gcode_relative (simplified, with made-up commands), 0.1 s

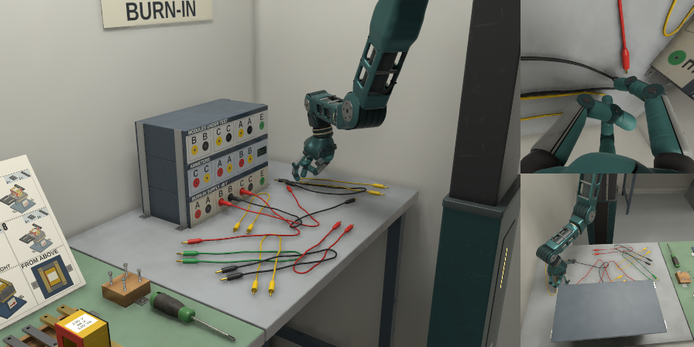R 452 -239 887, 45 0 -89, 89 2 45, 29, tips 0 29 106, 17 10 152, -17 10 152. Base. Camera -317 1080 1441, 54 -77 -34, -82 -58 -1

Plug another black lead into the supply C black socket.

G91 G1 X3.7 Y0.9 Z1.0 A0.0 B0.0 C-1.5 S29.4
